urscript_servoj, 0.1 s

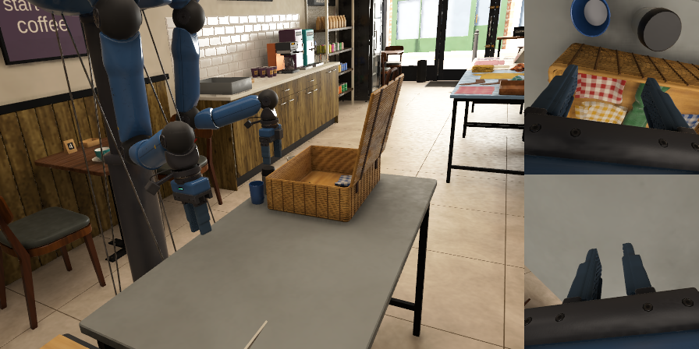R joints 39 -12 125 3 -105 -98, 316 -396 1011, 13 -5 -99, -85 50 -14, 29. L joints 5 -14 121 0 -107 -19, 342 237 979, 1 0 -100, 25 97 1, 80. Torso joints 841. Base. Camera 714 -1187 1451, -26 90 -34, 96 25 -7
servoj([0.6877, -0.2128, 2.1815, 0.0497, -1.8334, -1.7117]) # right
rq_move(177) # right
servoj([0.0810, -0.2493, 2.1170, -0.0030, -1.8597, -0.3373]) # left
rq_move(39) # left
set_torso([0.841])
set_base([0.000, 0.000, 0.0000])

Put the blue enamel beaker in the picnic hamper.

servoj([0.6863, -0.2124, 2.1811, 0.0493, -1.8333, -1.7104]) # right
servoj([0.0285, -0.3501, 2.1573, 0.0000, -1.8032, -0.2841]) # left
set_base([0.000, 0.000, 0.0002])
